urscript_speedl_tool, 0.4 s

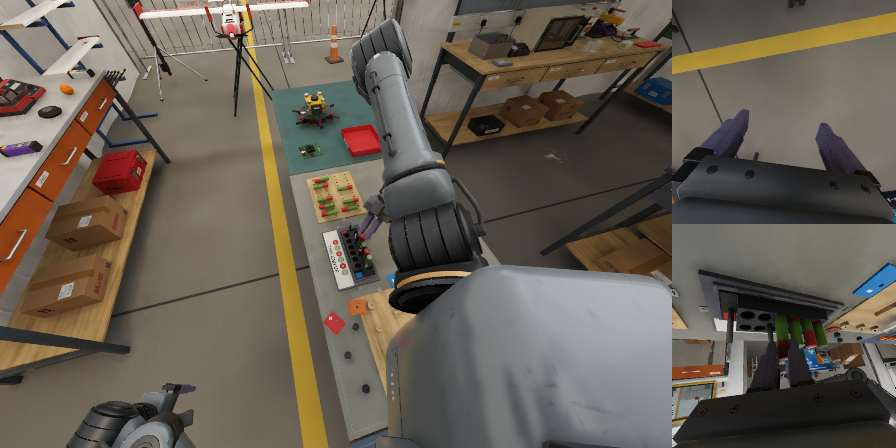R 95 622 393, -49 71 -51, 72 0 -69, 17. L -375 696 -71, 0 100 0, -8 0 -100, 94. Base. Head -85 55. Camera 716, 0 82 57, 100 0 0

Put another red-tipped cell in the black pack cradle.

speedl(in_tool([0.021, 0.000, 0.021, 0.00, 0.00, 0.00]), a=5) # right
rq_move(255) # right
speedl(in_tool([0.000, 0.000, 0.000, 0.00, 0.00, 0.00]), a=5) # left
rq_move(0) # left
set_base([0.000, 0.000, 0.000])
set_head([0.00, 0.00])
